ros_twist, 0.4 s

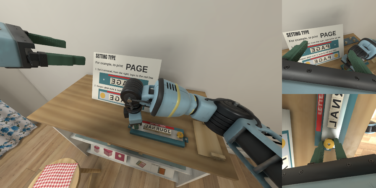R 466 31 859, 2 -2 -100, -99 -15 -2, 27. L 482 205 1190, 74 -56 -37, -65 -74 -17, 110. Base. Camera 214 1 1271, 75 2 -66, 2 -100 0

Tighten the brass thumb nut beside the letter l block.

right_twist: {linear: {x: 0.000, y: -0.001, z: 0.000}, angular: {x: -0.01, y: 0.01, z: -0.04}}
right_gripper: {position: 0.042}
left_twist: {linear: {x: 0.000, y: 0.000, z: 0.000}, angular: {x: 0.00, y: 0.00, z: 0.00}}
left_gripper: {position: 0.110}
cmd_vel: {linear: {x: 0.000, y: 0.000}, angular: {z: 0.000}}
